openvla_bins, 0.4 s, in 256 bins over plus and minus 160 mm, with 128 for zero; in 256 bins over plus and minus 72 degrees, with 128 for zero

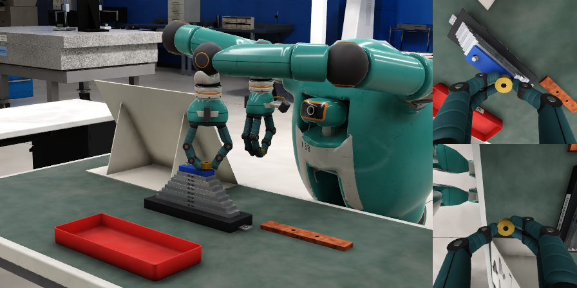R 110 13 1692, 0 98 22, -61 17 -78, 18, tips 0 -18 145, 12 17 146, -12 17 146. L -21 42 1524, -2 98 21, 100 3 -3, 18, tips 0 18 145, 12 -16 145, -12 -18 146. Base. Camera 499, 1 -98 -21

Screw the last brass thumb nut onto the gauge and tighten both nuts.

128 128 128 128 128 128 6 128 128 128 128 128 128 128 128 128 128 128 128 128 117 126 35 128 138 132 128 122 130 128 119 131 128 128 128
